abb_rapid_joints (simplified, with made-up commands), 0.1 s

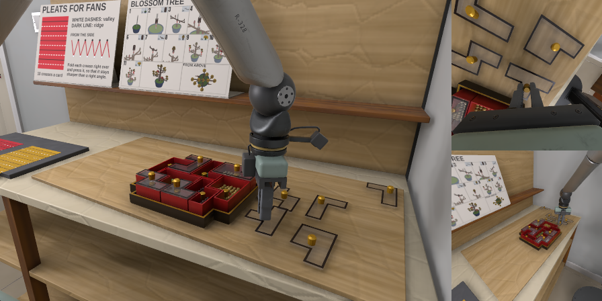R joints 7 34 -18 112 17 37 27, 483 -179 50, 0 0 -100, -89 -45 0, 13. Torso joints 458. Base. Camera -2 -312 346, 86 38 -33, 41 -91 1
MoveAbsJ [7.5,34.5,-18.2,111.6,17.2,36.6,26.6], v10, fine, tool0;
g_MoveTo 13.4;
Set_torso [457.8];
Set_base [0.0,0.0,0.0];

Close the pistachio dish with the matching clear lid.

MoveAbsJ [5.3,29.7,-17.4,111.6,13.2,40.6,22.9], v300, fine, tool0;
g_MoveTo 0.5;
Set_base [0.0,0.1,0.0];
